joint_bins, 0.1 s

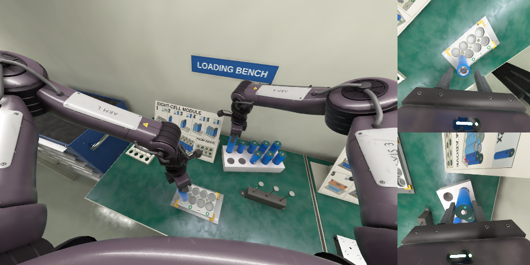R joints 101 18 -124 68 -65 21 -118, 594 -155 186, 0 1 -100, 98 -18 0, 39. L joints 111 27 -125 126 -55 3 -55, 336 79 187, -4 -7 -100, -86 -51 7, 52. Torso joints 880. Base. Camera 137 2 738, 66 4 -75, 5 -100 0

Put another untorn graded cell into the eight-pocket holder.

131 141 139 140 124 128 149 68 126 144 130 121 135 146 121 121 128 128 128 128
